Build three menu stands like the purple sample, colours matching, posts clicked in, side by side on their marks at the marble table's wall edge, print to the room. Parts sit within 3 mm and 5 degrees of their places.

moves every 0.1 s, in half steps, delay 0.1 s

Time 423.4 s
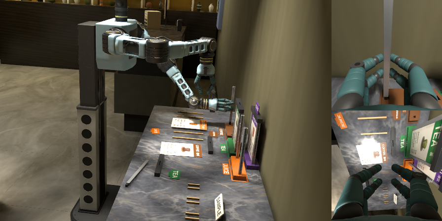C519 R554613650504600500599496485020t518482631i519518631m481518631r481482631e495559599 L607658733599499489489500401006t519511630i519489630m481488630r481510630e508607774

hold
hold
hold
L497490501
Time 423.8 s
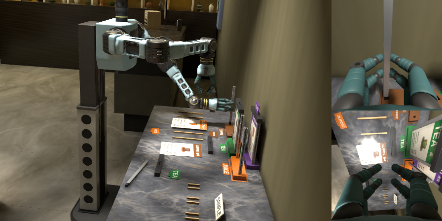C519 R555613650504600500599496485020t518482631i519518631m481518631r481482631e495559599 L607658733599499489489500401006t519511630i519489630m481488630r481511630e508607775

L497482501501500503500
L497478501
L497482501
L497488501
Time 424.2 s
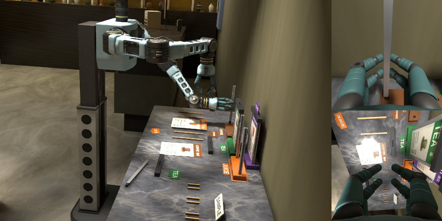C519 R555613650504600500599496485020t518482631i519518631m481518631r481482631e495559599 L607656733599500489489500401006t518511630i519489630m481488630r481511630e508606778

hold
hold
hold
hold
L498500503498500499500
